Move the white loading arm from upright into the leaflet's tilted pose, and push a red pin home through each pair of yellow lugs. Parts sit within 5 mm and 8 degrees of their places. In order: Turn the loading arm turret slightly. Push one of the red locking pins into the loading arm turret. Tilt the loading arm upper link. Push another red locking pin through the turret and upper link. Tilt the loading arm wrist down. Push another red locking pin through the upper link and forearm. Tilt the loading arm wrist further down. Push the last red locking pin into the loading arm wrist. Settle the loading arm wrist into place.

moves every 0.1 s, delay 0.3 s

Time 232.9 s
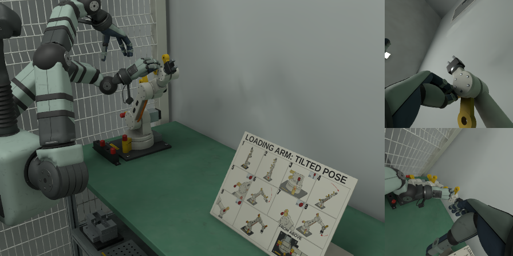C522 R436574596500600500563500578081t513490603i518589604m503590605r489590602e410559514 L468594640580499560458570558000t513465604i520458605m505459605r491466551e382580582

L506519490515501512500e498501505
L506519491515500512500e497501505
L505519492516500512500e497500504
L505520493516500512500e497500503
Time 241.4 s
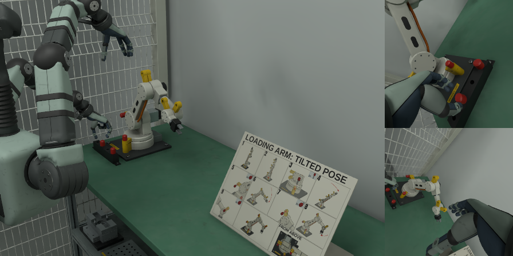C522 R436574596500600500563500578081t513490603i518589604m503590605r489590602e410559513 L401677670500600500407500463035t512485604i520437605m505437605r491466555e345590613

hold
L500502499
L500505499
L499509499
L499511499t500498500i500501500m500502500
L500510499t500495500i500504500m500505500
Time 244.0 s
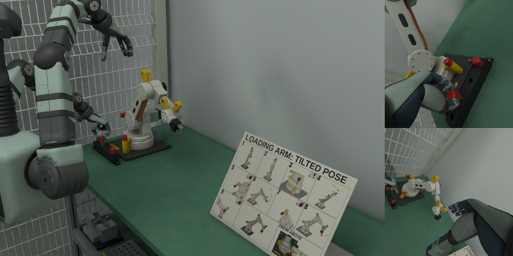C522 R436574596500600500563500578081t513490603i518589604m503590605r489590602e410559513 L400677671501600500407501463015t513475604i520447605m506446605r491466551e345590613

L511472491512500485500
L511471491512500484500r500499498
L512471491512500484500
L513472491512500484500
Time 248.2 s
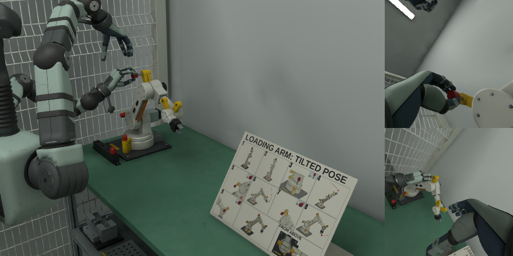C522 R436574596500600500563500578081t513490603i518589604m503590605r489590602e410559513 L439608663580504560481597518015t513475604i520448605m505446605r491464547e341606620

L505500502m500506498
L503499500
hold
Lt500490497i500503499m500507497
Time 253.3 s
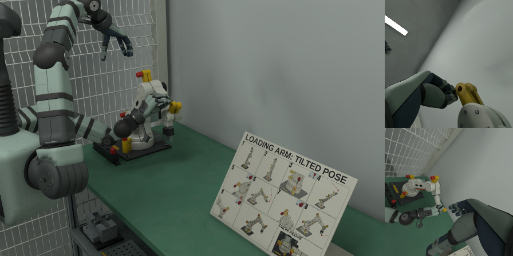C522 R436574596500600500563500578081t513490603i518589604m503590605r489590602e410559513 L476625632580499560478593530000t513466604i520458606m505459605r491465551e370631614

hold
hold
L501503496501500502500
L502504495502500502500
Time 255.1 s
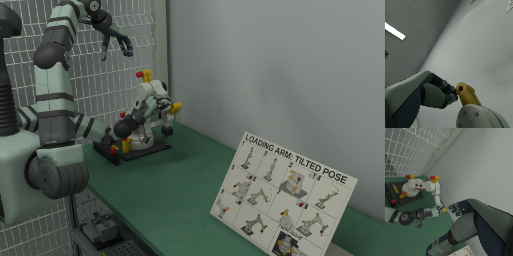C522 R436574596500600500563500578081t513490603i518589604m503590605r489590602e410559513 L476626631580499560476591534000t513466604i521460605m505459605r491465551e370630614

L475507495495501509500t500501500i500495501m500496500r500500501
L477511502493502513500t500511501i501486502m500486501r500501503
L477514507491502515500t500517501i501481501m500482501r500501504
L477516509490501516500t500516500i500481500m500484500r500501504
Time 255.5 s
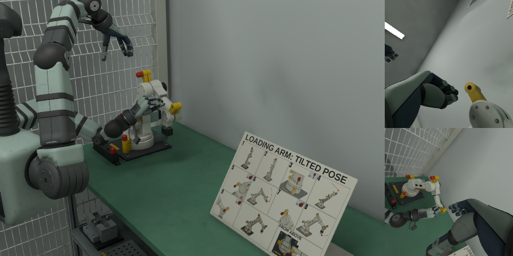C522 R436574596500600500563500578081t513490603i518589604m503590605r489590602e410559513 L468627628580503560473591532000t512466604i520460605m505459605r491465551e362626618

L478516510490501517500r500500502
L478516510490502517500
L478516510490502517500
L478516510490502517500i500499499m500499500e470484497
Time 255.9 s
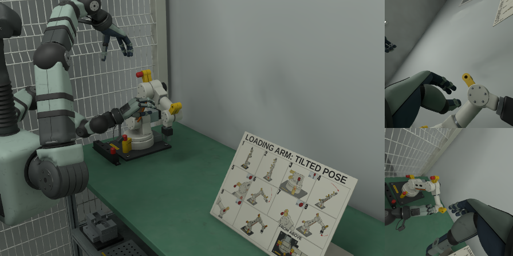C522 R436574596500600500563500578081t513490603i518589604m503590605r489590602e410559513 L458633631578527556455587522025t512480605i520444607m505441606r491466555e347617621

L478516510489502517500e474486496
L479516510489501517500e479486495
L479516511490501518500
L478517511490501518500
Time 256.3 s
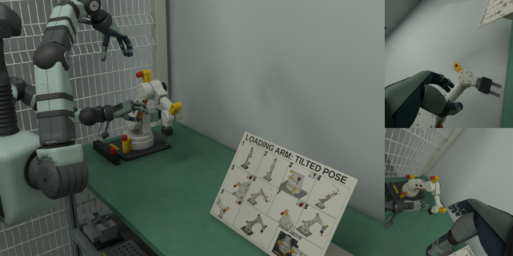C522 R436574596500600500563500578081t513490603i518589604m503590605r489590602e410559513 L447642636569556546433574510034t512484604i520438605m505437605r491466555e330607621

L478516511490501517500
L479516510490502517500
L479516511490502517500
L480517511490502517500
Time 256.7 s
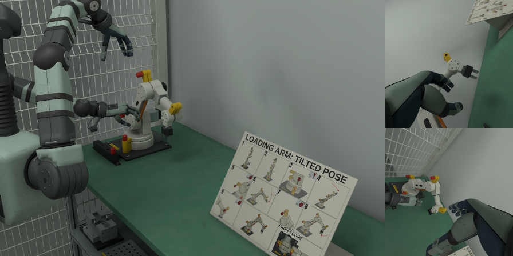C522 R436574596500600500563500578081t513490603i518589604m503590605r489590602e410559513 L437650641553577535417556501035t512485604i520437605m505437605r491466555e325601618

L480517511490501517500
L480516511490501517500
L480516510490502517500
L480517510490502516500
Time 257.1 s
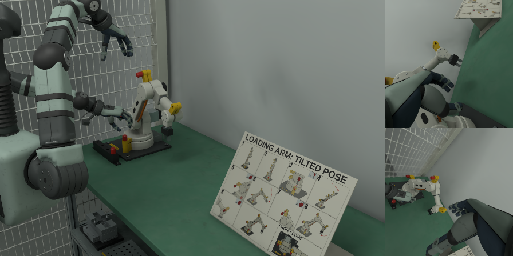C522 R436574596500600500563500578081t513490603i518589604m503590605r489590602e410559513 L429657645536591523407537498035t512485604i520437605m505437605r491466555e325598617

L482518509491501514500
L485520507493501512500
L490523503496501508500
L495524499498500504500
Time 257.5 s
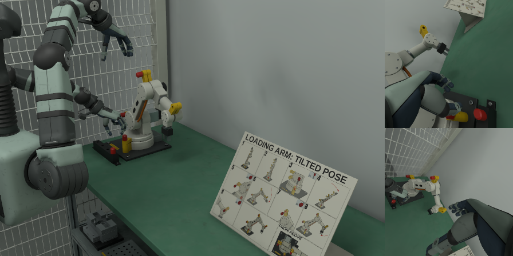C522 R436574596500600500563500578081t513490603i518589604m503590605r489590602e410559513 L419666650510599506401510497035t512485604i520437605m505437605r491466555e331596617

L497519498
L498514498
L499507498
hold
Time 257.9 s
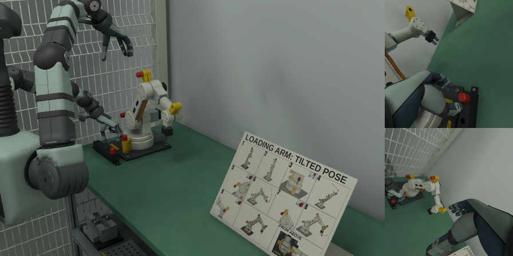C522 R436574596500600500563500578081t513490603i518589604m503590605r489590602e410559513 L415675651500600500400500497035t512485604i520437605m505437605r491466555e335598618

hold
hold
hold
L501502498
L501505498
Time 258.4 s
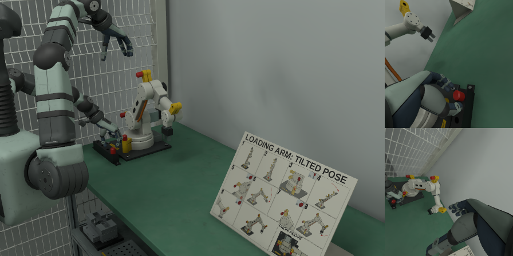C522 R436574596500600500563500578081t513490603i518589604m503590605r489590602e410559513 L414679651500600500400500497035t512485604i520437605m505437605r491466555e335600618

L502508498
L502509498t500498500i500501500m500502500
L502509497t500495500i500504500m500505500
L502506498t500495500m500505500e502509503
L501502498t500495500i500504500m500505500e501506502
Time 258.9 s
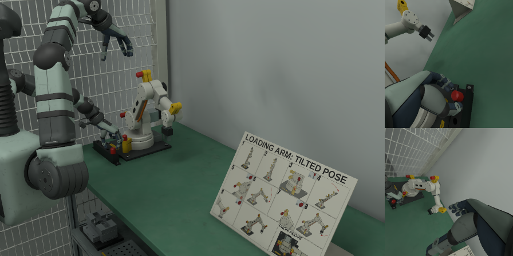C522 R436574596500600500563500578081t513490603i518589604m503590605r489590602e410559513 L415681651500600500400500497035t512485604i520437605m505437605r491466555e335601619

Lt500496500i500504500m500505500
Lt500496500i500504500m500505500
Lt500496500i500504500m500505500
L500500499t500498500i500504500m500501500
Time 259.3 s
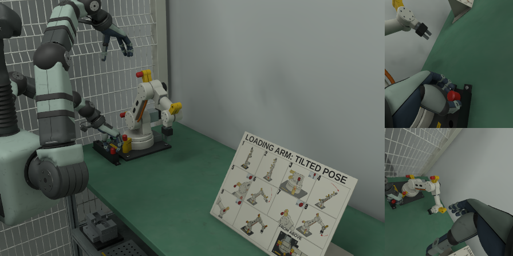C522 R436574596500600500563500578081t513490603i518589604m503590605r489590602e410559513 L415684651500600500400500497025t512479604i520441605m505442605r491466555e336604620

L500500499t500501500i500504500
Li500504500m500500499
Li500504500
Li500504500
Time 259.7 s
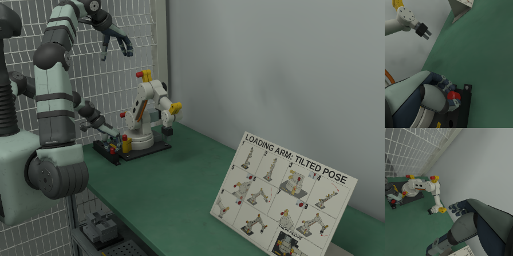C522 R436574596500600500563500578081t513490603i518589604m503590605r489590602e410559513 L415684651500600500400500497018t513477605i520446605m505446606r491466555e336604620

Lt500496500i499500500m500501500
L500498498t501492498i499502499m500504499r500500499
L500494498r500500497
L500488499t501492498i500504499
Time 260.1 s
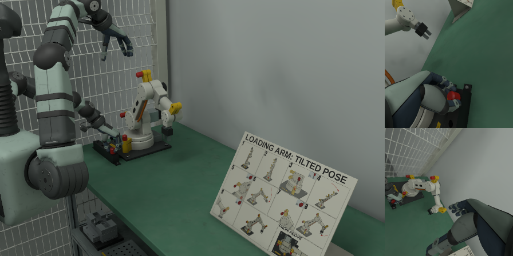C522 R436574596500600500563500578081t513490603i518589604m503590605r489590602e410559513 L415684651500600500400500497018t512478605i520451605m505445605r491466555e336604620

L500482499t500492498i499504498m500505498r500500498
L500478498t500491498i499505498r500500498
L502476495502501498500t500490498m500506498r500500498
L506477493505502496500r500500498
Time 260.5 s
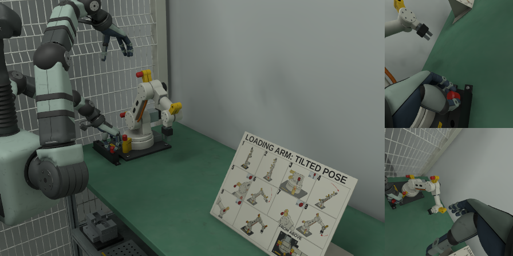C522 R436574596500600500563500578081t513490603i518589604m503590605r489590602e410559513 L415682651500600500400500497015t513476604i520450605m505446605r491466553e336602619

L511479489508503493500t501490497r500500498
L515481485511503491500
L517481483513504489500t501489497r500499498
L518481482514504488500
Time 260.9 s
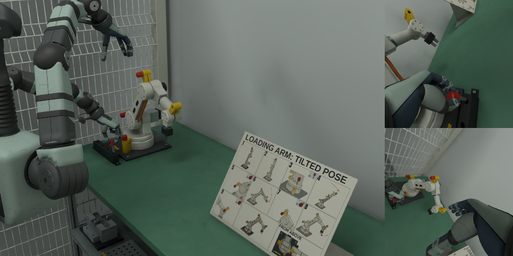C522 R436574596500600500563500578081t513490603i518589604m503590605r489590602e410559513 L417672649505600505400505499014t512476605i520451605m506446605r491466550e332597617

L518483481514504488500i499505499m499507497r500499498
L518483481514504488500
L518483482514504488500r500499499e496505502
L518483482514504488500t500488496
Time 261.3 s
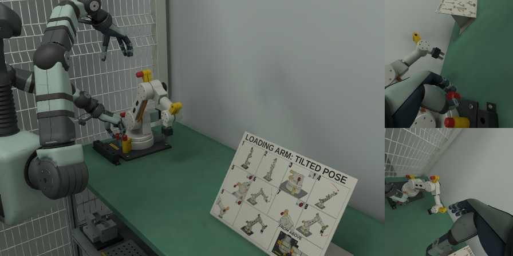C522 R436574596500600500563500578081t513490603i518589604m503590605r489590602e410559513 L424665644519596520402518505014t513475604i520451605m506446605r491465548e329595616

L518483482514505488500
L519483482514505487500
L519483482514504487500t500488497i499505498m500507497
L519484482514504488500
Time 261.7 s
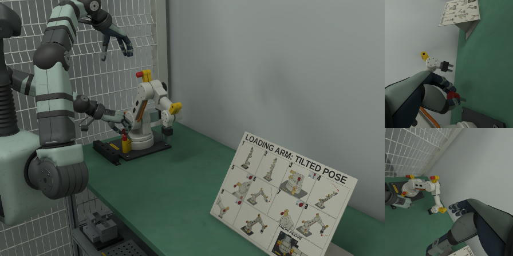C522 R436574596500600500563500578081t513490603i518589604m503590605r489590602e410559513 L432658637537585538407533516014t513475604i520451605m505446605r491464547e327596616

L519484482514505488500t500487496m500508497
L519484482514505488500
L518483483514504487500
L519483482514504487500
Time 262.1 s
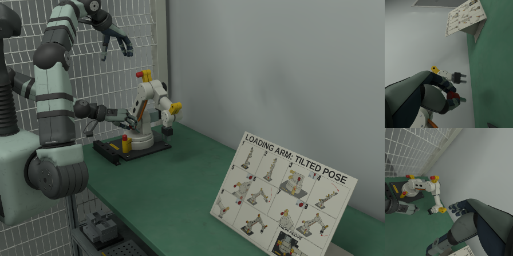C522 R436574596500600500563500578081t513490603i518589604m503590605r489590602e410559513 L442649630555565552417545531013t512475604i519452605m505446605r491464547e330599618

L519484482514504487500
L519484482515504487500
L519484483515504488500
L519484484514505488500
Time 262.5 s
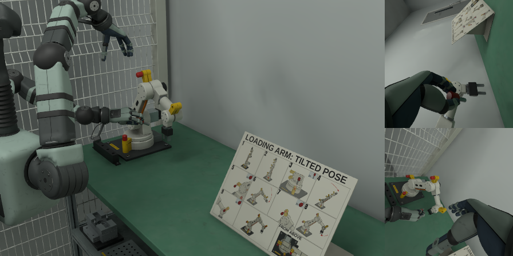C522 R436574596500600500563500578081t513490603i518589604m503590605r489590602e410559513 L449643624567546559426551544013t512475604i519452605m505446605r491464547e335602619

L519484485514504488500
L518485486513504488500
L517488490510503491500
L515492496506502494500
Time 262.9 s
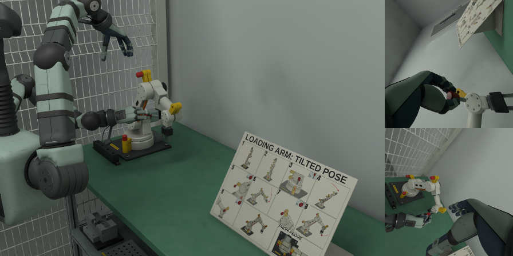C522 R436574596500600500563500578081t513490603i518589604m503590605r489590602e410559513 L457635618576520561439552559013t512475604i519452605m505446605r491464547e345607620

L511496500503501497500e510509499
L507499502
L503499502
L501499499
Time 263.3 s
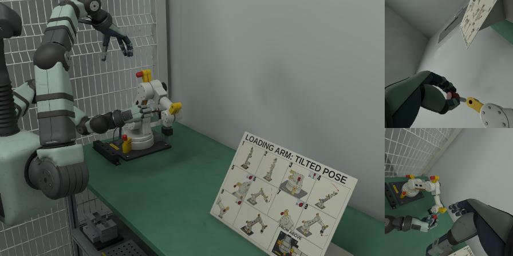C522 R436574596500600500563500578081t513490603i518589604m503590605r489590602e410559513 L465630614580501560448551569013t512475604i519452605m505446605r491464547e354611619

hold
hold
hold
L501500499501500500500
L502501501501499499500
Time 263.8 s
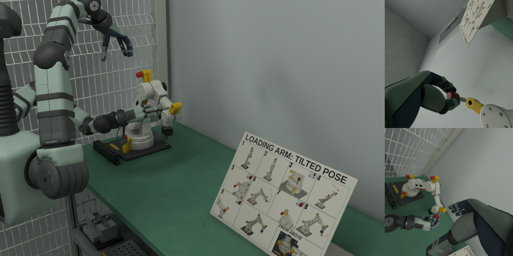C522 R436574596500600500563500578081t513490603i518589604m503590605r489590602e410559513 L467630615580500559449550570013t512475604i519452605m505446605r491464547e355612619

L504502502501499499500
L505502503501499499500
L505501503501499499500
L505501503501499499500
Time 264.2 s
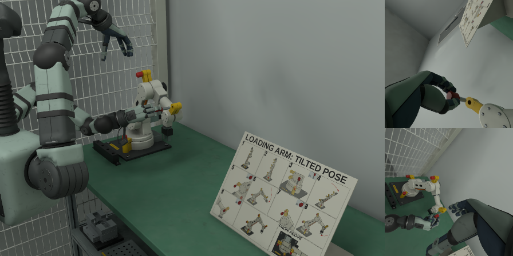C522 R436574596500600500563500578081t513490603i518589604m503590605r489590602e410559513 L468630616580499560448550570013t512475604i519452605m505446605r491464547e356613619

L505500503
L506500503
L507500503500499500500
L508499504
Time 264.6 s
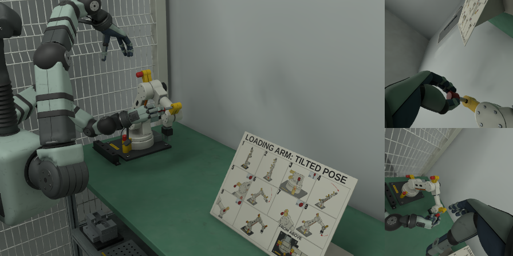C522 R436574596500600500563500578081t513490603i518589604m503590605r489590602e410559513 L470631618579497561448550570013t512475604i519452605m505446605r491464547e359615618

L508499505
L509499506
L509499506
L509499505
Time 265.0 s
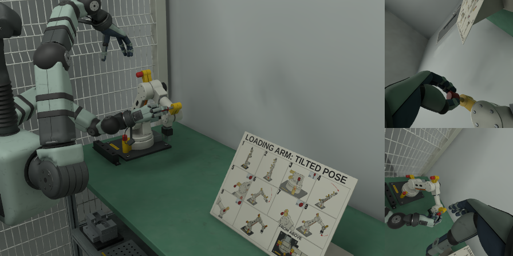C522 R436574596500600500563500578081t513490603i518589604m503590605r489590602e410559513 L473631621579497562448550569013t512475604i519452605m505446605r491464547e361616617

L507500503
L504499502
L502499500
Lt500487496i500503499m500509496
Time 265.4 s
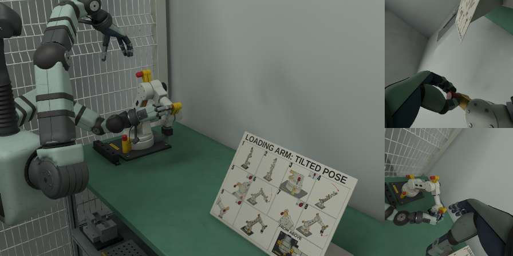C522 R436574596500600500563500578081t513490603i518589604m503590605r489590602e410559513 L477631623579497562448550569013t512475604i519452605m505446605r491464547e364617616

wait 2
Lt500494498i500502499m500505498
Lt501500500i499500500m500500501
Lt500501500i499499500m500499500
Li500499500
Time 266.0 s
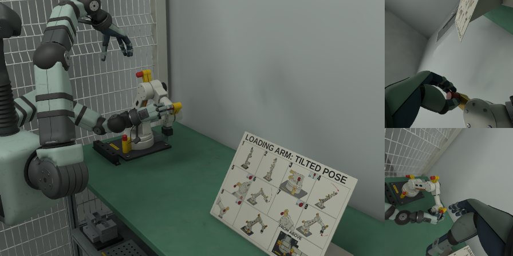C522 R436574596500600500563500578081t513490603i518589604m503590605r489590602e410559513 L477631624579497562448550569013t512475604i520452605m505446605r491464547e364617616

Lt500501500i500498500m500499499
Lm500499500
Lt500505500i500495500m500495500
Lt500507500i500490500m500493500r500501504
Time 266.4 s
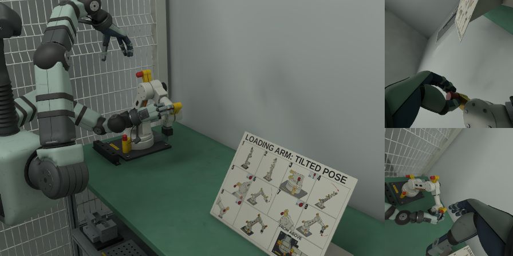C522 R436574596500600500563500578081t513490603i518589604m503590605r489590602e410559513 L477631624579497562448550569017t512477604i520451605m505445605r491464547e364617616

Lt500505500i500490501m500495500r500502505
Lr500502506
Lt501500500r500501505
Lr500500503
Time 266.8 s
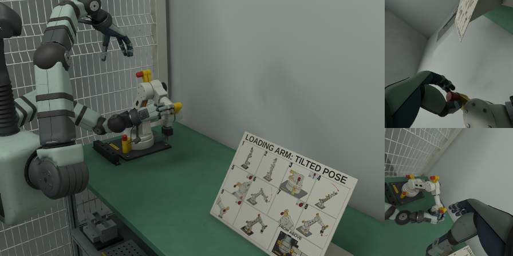C522 R436574596500600500563500578081t513490603i518589604m503590605r489590602e410559513 L477631624579497562448550569028t512482604i520443605m505439605r491465549e364617616

L497499497m501500500
L493499494
L489500491501500500500
L486502489502500501500
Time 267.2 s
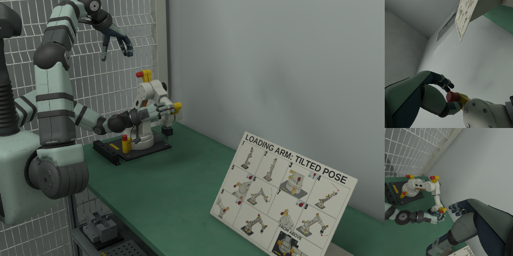C522 R436574596500600500563500578081t513490603i518589604m503590605r489590602e410559513 L477631623579497562448550569032t513483604i520439606m505438605r491466555e364617616

L486506491504500504500t500503500i500496500m500497500
L488509496508500507500t500507500i500493500m500493500e489494503
L491513501511501509500t500509500i500491500m500491500
L493516505513501511500
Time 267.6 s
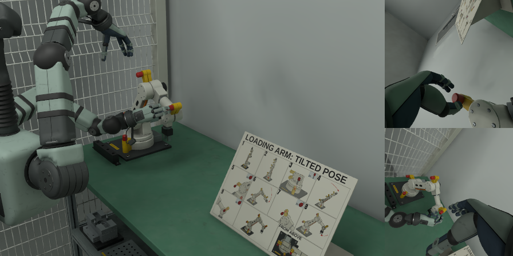C522 R436574596500600500563500578081t513490603i518589604m503590605r489590602e410559513 L472632620579497562447548570032t513483604i520439606m506438605r491466555e361615617

L494517506514501512500
L495517506515500512500
L495517506515500512500
L494517506515500513500
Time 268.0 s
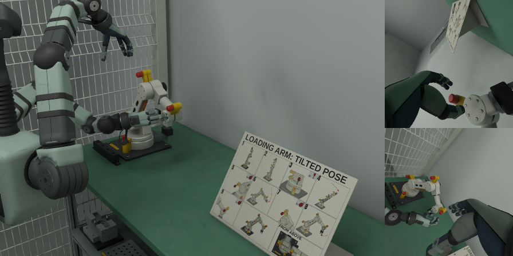C522 R436574596500600500563500578081t513490603i518589604m503590605r489590602e410559513 L469638622580498560442528577049t513491604i520430606m506429605r491466555e357611618

L496516507513501512500e505486494
L499513508511500510500e512486491
L505509509508500507500e516489490
L511505510505500504500e517497492
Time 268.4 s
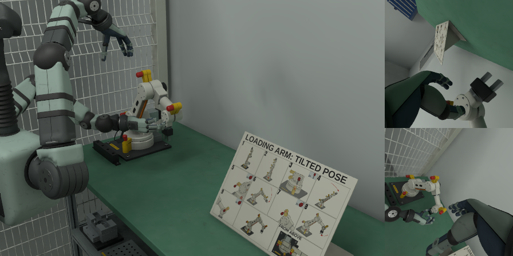C522 R436574596500600500563500578081t513490603i518589604m503590605r489590602e410559513 L466645625580499560440500580050t513492604i520429606m506429605r491466555e356606617

L514502510t500495500i500502500m500503500
L514501510t500494500i500504500m500505500
L511499507t500494500
L507499504t500495500i500504500m500505500
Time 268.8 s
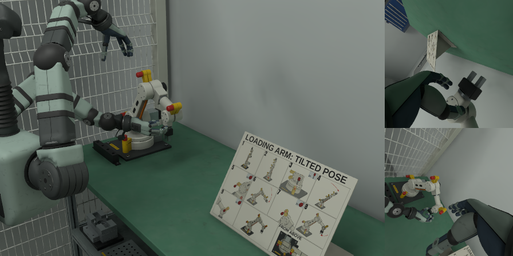C522 R436574596500600500563500578081t513490603i518589604m503590605r489590602e410559514 L470649630580500559441486580049t513491604i520429606m506429605r491466555e363602613

L504498502t500496500i500505500m500505500
L502498500t500496500i500505500m500505500
Lt500497500i500506500m500505500
Lt500501500i500506500m500505500
